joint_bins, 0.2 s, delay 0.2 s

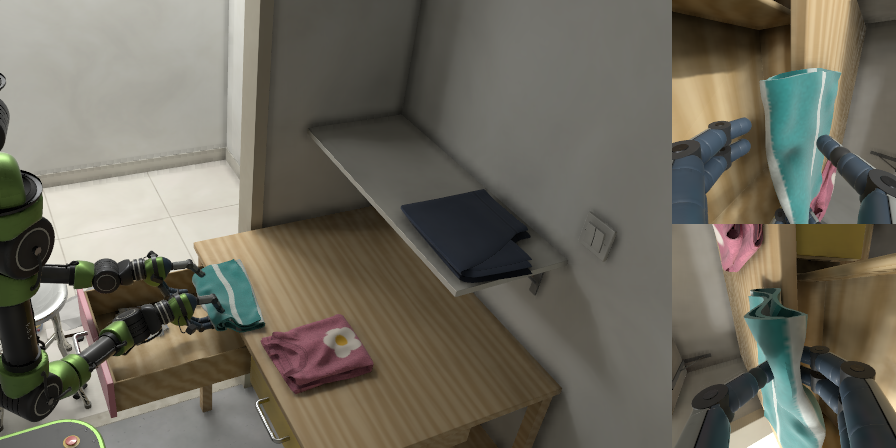R joints -38 -9 89 58 41 121, 553 -18 774, 88 5 -47, -47 -3 -88, 7, tips 0 -10 143, 12 14 146, -12 14 146. L joints -13 -21 101 10 16 168, 530 134 763, 82 -12 -56, 55 -12 83, 65, tips 0 41 145, 12 -40 146, -12 -41 146. Torso joints 547. Base. Camera 53 -1356 2104, 43 69 -58, 88 -46 10

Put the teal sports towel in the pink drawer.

128 128 128 128 128 128 0 128 128 128 128 128 128 128 128 128 127 132 122 133 131 123 149 128 131 128 128 125 128 128 126 128 128 128 128 128
